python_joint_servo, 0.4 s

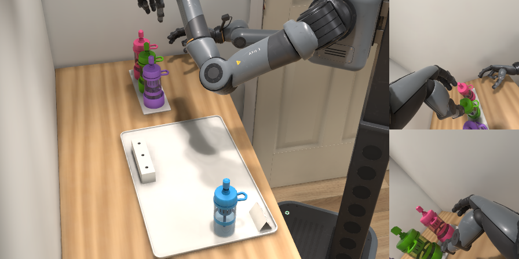R joints -3 12 -19 97 17 -12 75, 618 -119 111, 51 82 -25, 85 -52 0, 76, tips 17 0 124, 28 92 125, 6 93 125, -13 40 66. L joints 48 27 -23 101 52 -88 13, 625 50 319, -6 -10 -99, -78 63 -2, 50, tips 16 -14 124, 27 -80 125, 6 -80 125, -13 -40 66. Torso joints 771. Camera -85 1511 1183, 28 -72 -64, -93 -37 0
right.servo_j([-0.045, 0.217, -0.332, 1.689, 0.299, -0.211, 1.307])
right.gripper.move(0.076)
right.move_thumb(0.017, 0.000, 0.124)
right.move_index(0.028, 0.092, 0.125)
right.move_middle(0.006, 0.093, 0.125)
right.move_ring(-0.013, 0.040, 0.066)
left.servo_j([0.839, 0.476, -0.403, 1.755, 0.912, -1.537, 0.219])
left.gripper.move(0.050)
left.move_thumb(0.016, -0.014, 0.124)
left.move_index(0.027, -0.080, 0.125)
left.move_middle(0.006, -0.080, 0.125)
left.move_ring(-0.013, -0.040, 0.066)
torso.move(0.771)

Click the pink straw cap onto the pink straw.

finish()
